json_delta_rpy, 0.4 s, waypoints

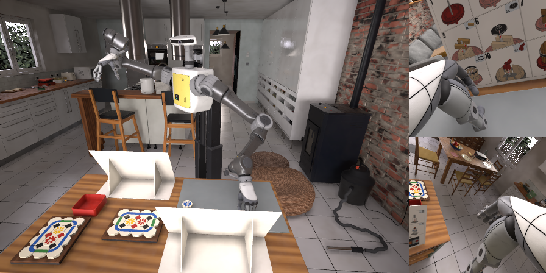R 549 -119 1444, 0 0 -100, 100 0 0, 104, tips 9 -10 133, 25 112 135, 7 113 135, -11 113 131. L 276 761 907, 18 -3 -98, -30 -95 -3, 12, tips 16 -31 123, 18 -71 124, 7 -47 80, -11 -43 71. Base. Camera 893 1291 1609, -56 -74 -37, -80 60 1

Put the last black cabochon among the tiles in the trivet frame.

{"right": {"position": {"x": 0.0, "y": 0.0, "z": 0.1}}, "left": {"position": {"x": -58.1, "y": 51.0, "z": -9.7}, "rotation": {"roll": 0.4, "pitch": 0.3, "yaw": 9.2}, "thumb": {"thumb_x": -0.3, "thumb_y": -0.3, "thumb_z": -0.1}, "index": {"index_x": -0.7, "index_y": 0.5, "index_z": -0.1}, "middle": {"middle_x": -0.1, "middle_y": -0.1, "middle_z": -0.1}, "ring": {"ring_x": 0.0, "ring_y": -0.6, "ring_z": -0.6}}}
